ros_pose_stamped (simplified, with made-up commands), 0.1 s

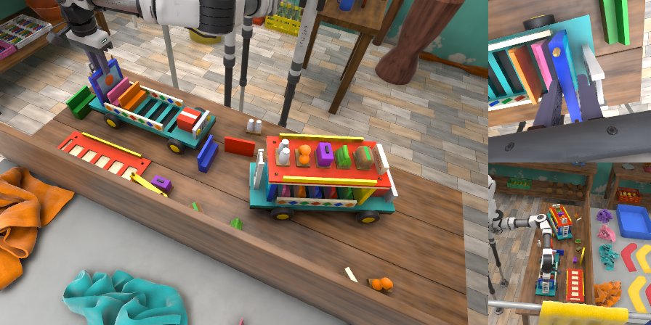R 632 -398 176, 0 0 -100, -10 -99 0, 21. Base. Camera 1186 201 721, -56 -12 -82, -30 95 6
pose: {position: {x: 0.6321, y: -0.3980, z: 0.1758}, orientation: {x: 0.999, y: -0.050, z: 0.001, w: 0.000}}
gripper: {position: 0.0211}
base: {forward: 0.0000, left: 0.0000, turn_left: 0.000}

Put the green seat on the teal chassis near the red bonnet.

pose: {position: {x: 0.6345, y: -0.4054, z: 0.2180}, orientation: {x: 0.999, y: -0.048, z: 0.001, w: 0.000}}
gripper: {position: 0.0241}
base: {forward: 0.0002, left: 0.0002, turn_left: 0.000}
